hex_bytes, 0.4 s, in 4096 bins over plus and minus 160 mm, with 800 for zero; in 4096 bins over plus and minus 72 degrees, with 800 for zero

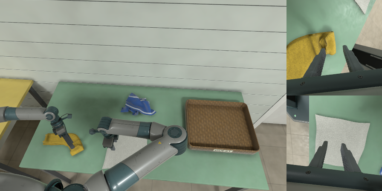R -196 1047 388, 0 100 -1, 11 1 99, 40. L -496 1145 429, 27 87 -41, 49 -49 -72, 52. Base. Camera 1228, -1 81 58, 100 2 0

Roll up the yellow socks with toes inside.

7FA7FF801800800800AF780590F937B0E7FE7FA975800800800
